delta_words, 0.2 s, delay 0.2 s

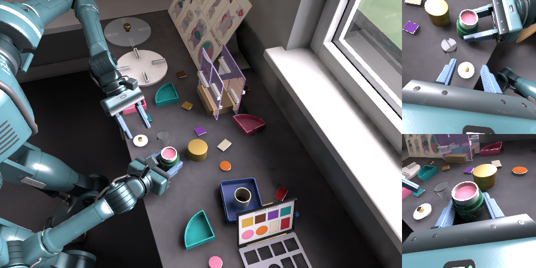R -47 861 562, 51 36 78, 84 0 -55, 57. L -142 825 641, 45 73 -51, -76 0 -65, 53. Base. Camera 1631, 4 79 61, 100 -5 0

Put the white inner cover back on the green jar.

R right 0 tipaway 0 close 9 L right 4 down 21 near 4 tipaway 0 close 30 B500500500
